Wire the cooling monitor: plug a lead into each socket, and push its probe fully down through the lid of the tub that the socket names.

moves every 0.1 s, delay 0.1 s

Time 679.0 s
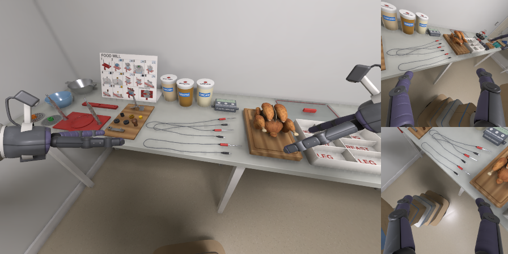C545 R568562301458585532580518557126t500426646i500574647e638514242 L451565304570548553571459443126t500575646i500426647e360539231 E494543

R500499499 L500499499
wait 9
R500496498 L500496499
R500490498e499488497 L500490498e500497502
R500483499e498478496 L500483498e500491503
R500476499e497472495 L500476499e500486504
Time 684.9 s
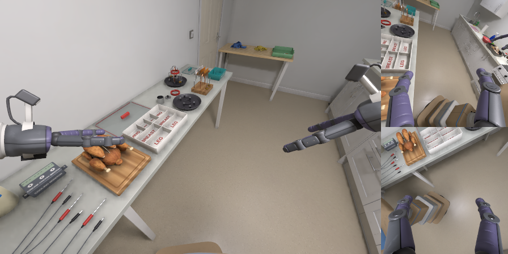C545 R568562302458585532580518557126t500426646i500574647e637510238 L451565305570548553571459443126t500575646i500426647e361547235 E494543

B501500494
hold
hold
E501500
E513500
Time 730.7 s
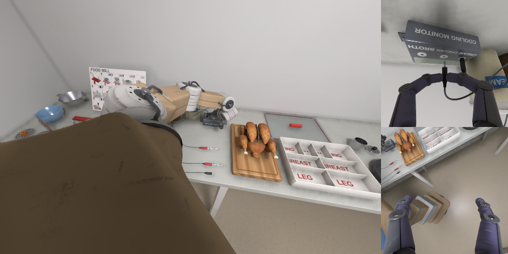C546 R593562186518585550578518440126t500426646i500574647e553509102 L540645421488563576401500485004t500511630i500490631e498572356 E567545

L500502498
L500502498
L499502498
L499502499
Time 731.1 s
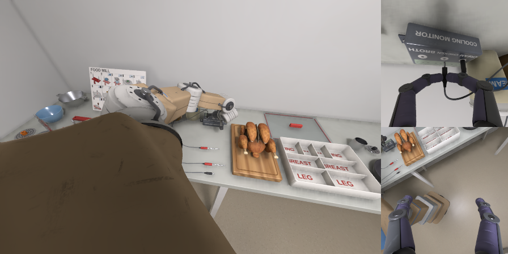C546 R593562186518585550578518440126t500426646i500574647e553509102 L540647421488563577401500485004t500511630i500490631e498573355 E567545

L498502500
L498502499
L499502499
L499502499
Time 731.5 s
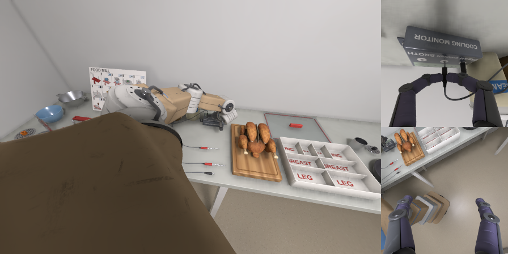C546 R593562186518585550578518440126t500426646i500574647e553509102 L540648420488563577401500485004t500511630i500490631e499574354 E567545

L499501499
L499501499t500488491i500518488
L499502499t500486490i500521486
L499503499500500501500t500484488i500524483
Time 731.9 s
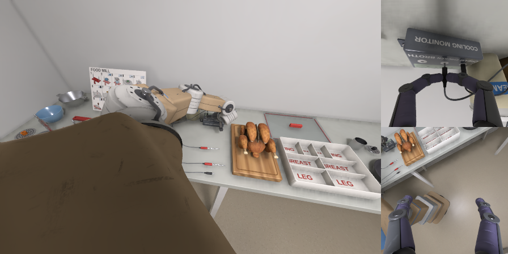C546 R593562186518585550578518440126t500426646i500574647e553510102 L540649421488563577401500485004t500511630i500490631e499574354 E567545

L499503499t500482486i500526479
L499502499t500481484i500529476
L498502499t500479482i500531473
hold
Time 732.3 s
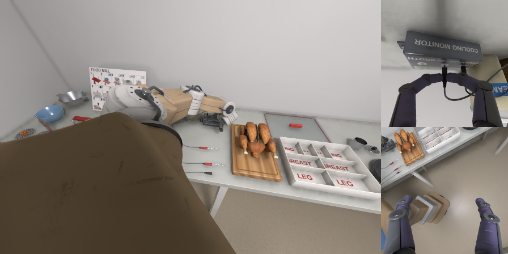C546 R594562186518585550578518440126t500426646i500574647e553509102 L540650421488562577401500484004t500511630i500490631e500575354 E567545

L498502500500500500500
hold
hold
L499500499t500488492i500518488
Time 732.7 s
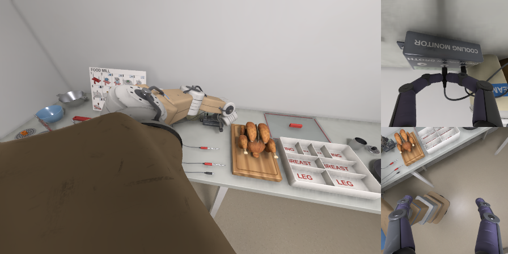C546 R594562186518585550578518440126t500426646i500574647e553509102 L540650421488562577401500484004t500511630i500489631e500575354 E567545

L499499500t500501500i500501500
L498498500498500499500t500502500i500498500
L498496500497500499500t500504500i500496500
L498493501493500499500t500506500i500494500
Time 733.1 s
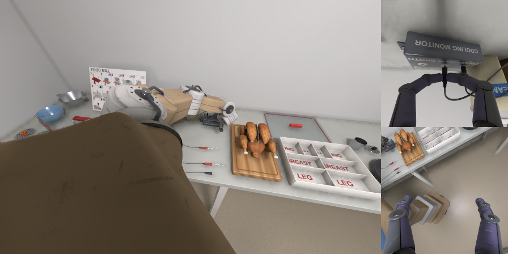C546 R594562186518585550578518440126t500426646i500574647e553509102 L540650420488564576401500484006t500512630i500489631e499574354 E567545

L499491501489500498500t500504500
L499491501487500498500t500501500
L499491501487500498500i500499500
L499492500487500498500
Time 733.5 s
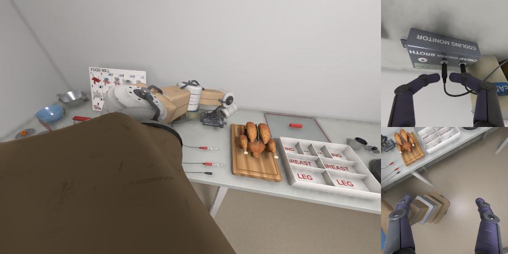C546 R593562186518585550578518440126t500426646i500574647e553510102 L540648421489574567401500485016t500517630i500484631e499571356 E567545

L498493500487500498500
L499496500492500498500
L499497499497500499500
hold
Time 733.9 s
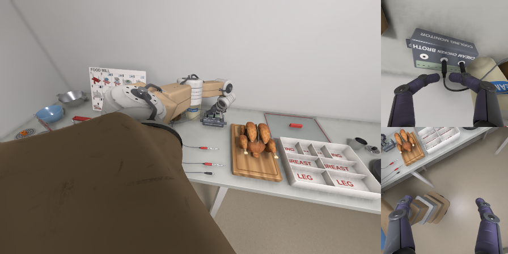C546 R593562186518585550578518440126t500426646i500574647e553510101 L540646421492584554401500485015t500516630i500484631e500567356 E567545

hold
L499499499t500495500i500506500
L499500498
Lt500495500
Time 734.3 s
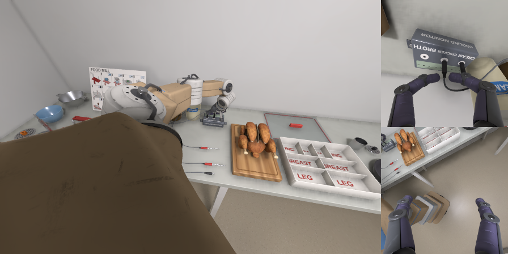C546 R593562186518585550578518440126t500426646i500574647e553510101 L540646421492584554401500485013t500515630i500485631e501567356 E567545

Lt500496499i500506499
Lt500497500i500506500
Lt500497500
L498499499t500497498i500507496
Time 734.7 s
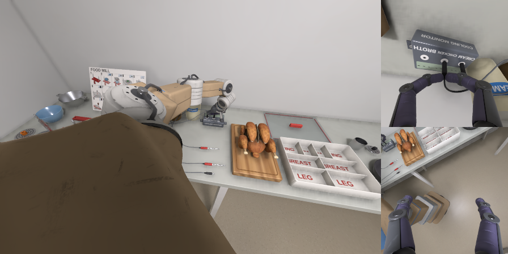C546 R593562186518585550578518440126t500426646i500574647e553509102 L540646421492584554401500485001t500510631i500491632e500567356 E567545

L498501499t500487491i500520485
L498502500t500480484i500530474
L498504500500500501500t500478482i500532471
L498506500
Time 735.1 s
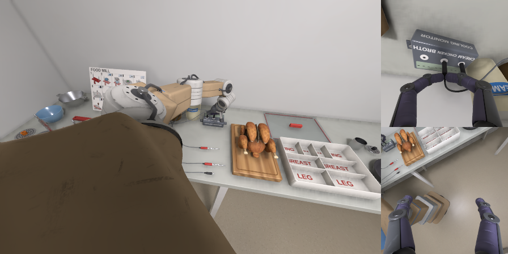C546 R593562186518585550578518440126t500426646i500574647e553509102 L540646421492584554401500485001t500509630i500491631e501568357 E567545

L498509499500500500500
L498510500
L498510500
L497511500
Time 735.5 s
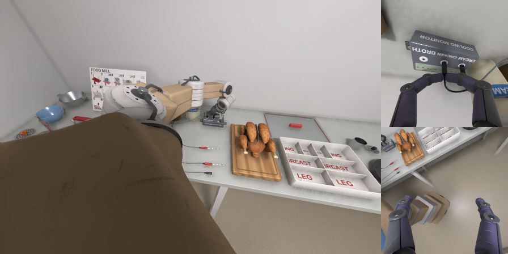C546 R594562186518585550578518440126t500426646i500574647e553509103 L540648422491584554401500484001t500509630i500491631e502568357 E567545

hold
L498508500
L498505500
L498502500
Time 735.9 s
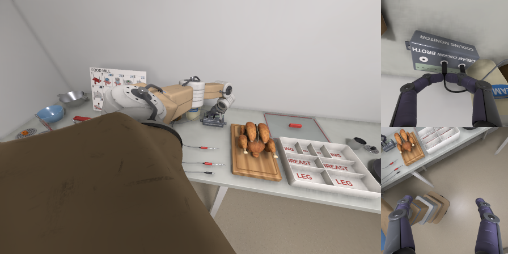C546 R594562187518585550578518440126t500426646i500574647e553509103 L540648422491584554401500484001t500509630i500491631e502568357 E567545

L499500500
L499499500
hold
hold
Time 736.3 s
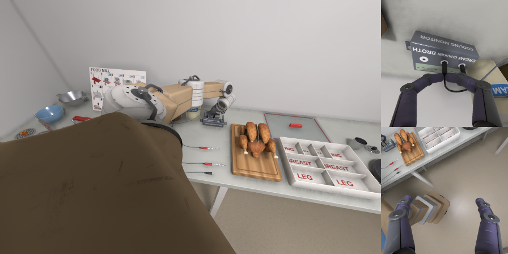C546 R594562186518585550578518440126t500426646i500574647e553509102 L540647421491584554401500484001t500509630i500491632e502568356 E567545

Lt500481484i500530474
Lt500491493i500516487
Lt500505498i500498497
Lt500510500i500490499
L498499499t500511500i500488500
